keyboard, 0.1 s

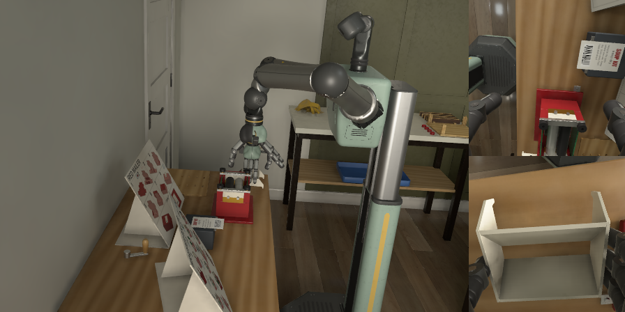R 121 843 2021, 0 100 0, -8 0 -100, 108, tips 0 -65 146, 23 61 147, 0 61 147, -23 61 147. L 92 603 1535, 1 100 0, -100 1 3, 106, tips 0 69 145, 23 -102 129, 0 -54 146, -23 -104 128. Base. Camera 909, 2 35 94, 100 -6 0

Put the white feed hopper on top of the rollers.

R> r22 x15 L> x1
